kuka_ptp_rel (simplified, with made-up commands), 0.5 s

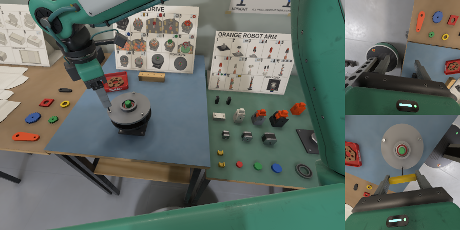R joints 130 -6 -114 88 -48 70 142, 483 150 183, 2 0 -100, -91 -42 -2, 71. L joints 108 79 -77 123 111 -113 -57, 400 398 236, 0 0 -100, 96 -27 0, 70. Torso joints 500. Base. Camera 129 -8 486, 63 -9 -77, -14 -99 0

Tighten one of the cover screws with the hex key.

R: PTP_REL {A1 -0.35, A2 0.58, A3 1.45, A4 -0.32, A5 -0.70, A6 1.66, A7 -5.06}
R: GRIP(61.1)
L: PTP_REL {A1 0.05, A2 0.02, A3 0.04, A4 0.12, A5 0.06, A6 -0.02, A7 0.10}
